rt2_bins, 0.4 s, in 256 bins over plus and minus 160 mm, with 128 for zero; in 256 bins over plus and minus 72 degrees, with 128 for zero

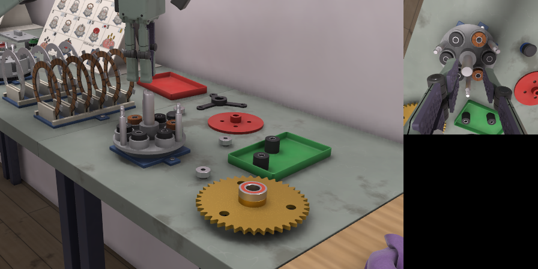R 522 -276 159, 0 0 -100, 96 29 0, 33. Base. Camera -193 -908 417, 76 53 -38, 58 -81 1

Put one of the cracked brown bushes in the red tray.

0 133 148 120 128 129 44 185 128 128 128
